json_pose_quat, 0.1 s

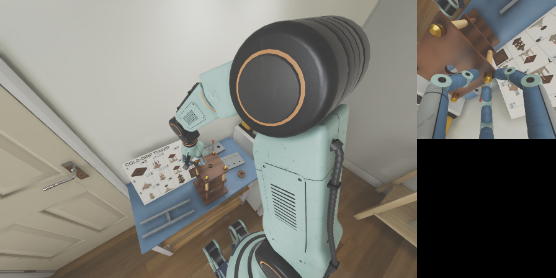R 392 14 268, 4 -13 -99, 95 31 -1, 29, tips 0 -22 146, 21 12 146, -19 11 146. Base. Camera 44 167 811, 58 -37 -73, -54 -84 0
{"arm": {"position": [0.392, 0.014, 0.268], "rotation": [0.052, 0.586, 0.807, -0.042], "gripper": 0.029, "thumb": [0.000, -0.022, 0.146], "index": [0.021, 0.012, 0.146], "middle": [-0.019, 0.011, 0.146]}, "base": [0.000, 0.000, 0.000]}

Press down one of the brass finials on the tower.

{"arm": {"position": [0.391, 0.014, 0.284], "index": [0.020, 0.012, 0.146], "middle": [-0.019, 0.011, 0.147]}}
